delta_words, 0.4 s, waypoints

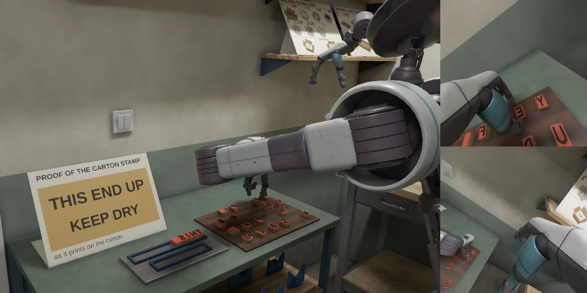R 443 132 1559, 0 100 0, -66 0 75, 119, tips 21 -14 152, 30 130 154, 6 130 155. L 179 626 1535, 0 100 0, 69 0 -72, 29, tips 22 -24 153, 22 -92 155, 9 -55 93. Base. Camera 1500, 1 26 96, 100 -4 0

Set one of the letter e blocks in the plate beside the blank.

R right 0 tipaway 0 L right 7 down 17 away 3 ccw 1 close 10t500493500i501510500m500500500 B500500501
